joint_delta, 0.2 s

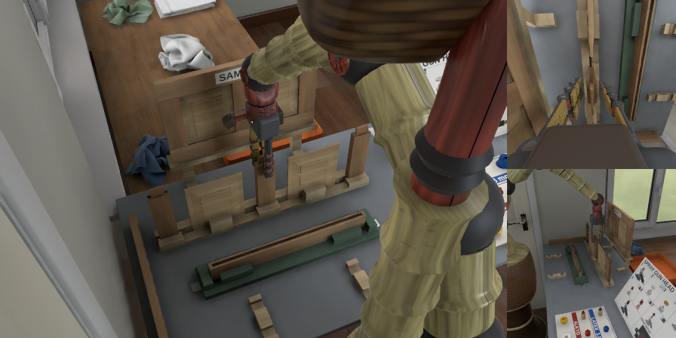R joints -9 22 25 84 0 49 95, 640 96 982, -2 0 -100, -100 -7 2, 41. Torso joints 243. Camera -162 338 1841, 67 -18 -72, -29 -95 -4

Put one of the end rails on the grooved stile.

R500509509502500477500500
